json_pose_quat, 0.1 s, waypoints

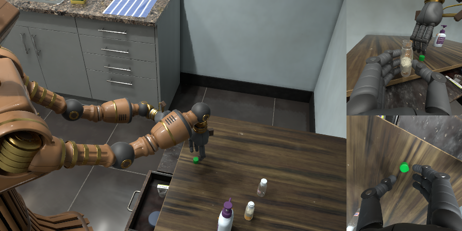R 711 -241 807, 0 0 -100, 29 96 0, 36, tips 0 -27 145, 23 26 147, 0 26 147, -23 26 146. L 727 -79 811, 40 -91 0, -91 -40 2, 19, tips 0 23 144, 23 -14 146, 0 -14 146, -23 -12 147. Camera 130 -1068 1931, 36 65 -67, 87 -49 -1
{"right": {"position": [0.711, -0.241, 0.807], "rotation": [0.000, -0.147, -0.989, 0.001], "gripper": 0.036, "thumb": [0.000, -0.027, 0.145], "index": [0.023, 0.026, 0.147], "middle": [0.000, 0.026, 0.147], "ring": [-0.023, 0.026, 0.146]}, "left": {"position": [0.727, -0.079, 0.811], "rotation": [0.390, 0.596, -0.382, 0.589], "gripper": 0.019, "thumb": [0.000, 0.023, 0.144], "index": [0.023, -0.014, 0.146], "middle": [0.000, -0.014, 0.146], "ring": [-0.023, -0.012, 0.147]}}

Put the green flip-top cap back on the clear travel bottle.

{"right": {"position": [0.711, -0.242, 0.807], "rotation": [-0.002, -0.150, -0.989, 0.000], "gripper": 0.037, "thumb": [0.000, -0.028, 0.145], "index": [0.023, 0.027, 0.147], "ring": [-0.023, 0.027, 0.147]}, "left": {"rotation": [0.388, 0.596, -0.385, 0.589], "gripper": 0.005, "thumb": [0.000, -0.005, 0.131], "index": [0.023, 0.004, 0.138], "middle": [0.000, 0.004, 0.139], "ring": [-0.023, 0.003, 0.140]}}
